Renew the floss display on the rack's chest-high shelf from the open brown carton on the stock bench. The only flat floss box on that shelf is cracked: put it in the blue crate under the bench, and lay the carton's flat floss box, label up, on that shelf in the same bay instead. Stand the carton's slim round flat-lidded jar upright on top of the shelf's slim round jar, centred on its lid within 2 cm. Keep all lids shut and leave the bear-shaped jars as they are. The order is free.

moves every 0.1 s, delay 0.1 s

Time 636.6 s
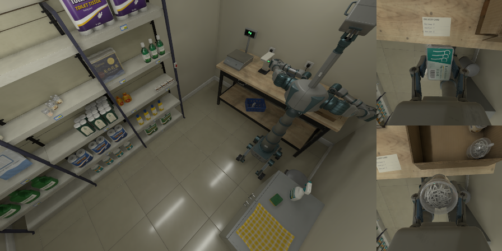C555 R816811524521596518567499426050e851776451 L770814569514598513569500428054e708761618

L499499499500501501500
hold
hold
hold
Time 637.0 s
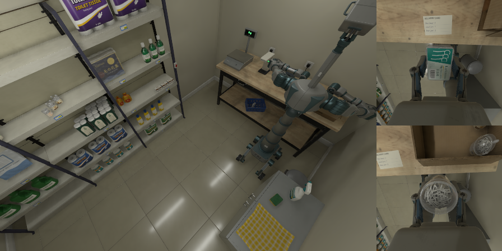C555 R815811525519597517567500426050e851774453 L769814570513598512568500426054e706761619

R499499498 L500499498
R500499498 L501499498
hold
hold
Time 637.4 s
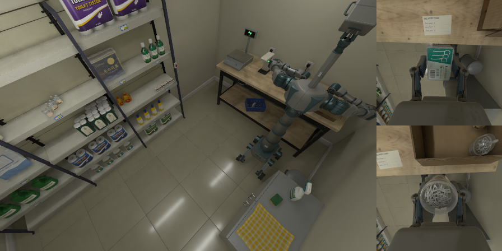C555 R815811524519597517567500426050e851774453 L770814569513598512568500426054e706761618

R499499499
hold
B500501501
B498504504
B495509509
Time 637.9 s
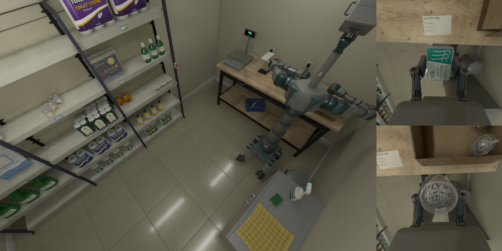C555 R815811524519597517567500426050e851774453 L770814569513598512568500427054e706761618

B492515515
B489521520
B487526525
B484531531
